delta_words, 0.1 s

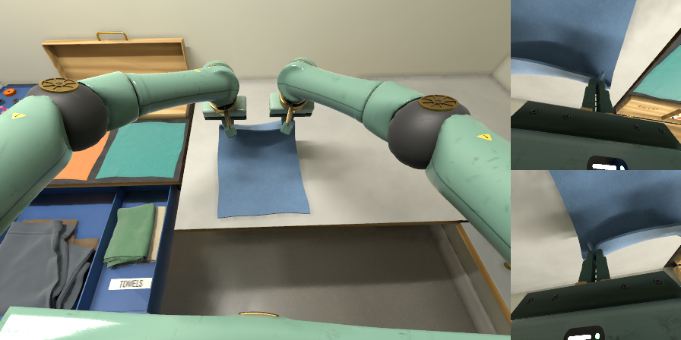R 93 507 543, 0 93 38, -100 0 -1, 4. L -79 512 536, 0 93 37, -100 0 -1, 4. Base. Head 3 54. Camera 1450, 0 81 58, 100 0 0

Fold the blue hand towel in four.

R right 1 up 1 near 14 tipaway 0 close 1 L right 1 near 14 tipaway 0 close 1 B500500500
